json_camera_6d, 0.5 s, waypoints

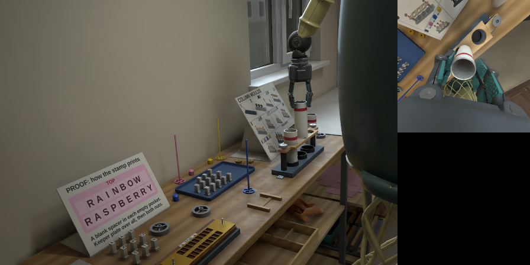R 398 -119 1442, 9 96 27, 99 -5 -13, 48. Camera 558, -8 -96 -27
{"arm": {"position": [0.398, -0.119, 1.442], "rotation": [0.112, -0.280, 0.953, 0.990, -0.051, -0.132], "gripper": 0.048}}

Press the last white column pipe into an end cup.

{"arm": {"position": [0.391, -0.117, 1.431], "rotation": [0.112, -0.278, 0.954, 0.990, -0.050, -0.131], "gripper": 0.037}}
